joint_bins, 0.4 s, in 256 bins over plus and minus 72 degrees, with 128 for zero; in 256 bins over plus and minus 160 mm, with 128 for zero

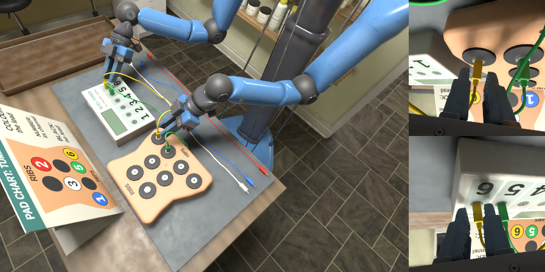R joints 35 7 102 29 -80 -44, 546 -417 92, 64 12 -76, -20 98 -1, 21. L joints -33 15 94 3 -67 -5, 569 -113 99, 53 -39 -75, 61 79 1, 21. Torso joints 719. Base. Camera 834 178 686, -48 -26 -84, -64 76 12

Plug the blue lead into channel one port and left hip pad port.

127 127 141 119 118 123 56 125 132 145 118 102 115 56 128 128 128 128
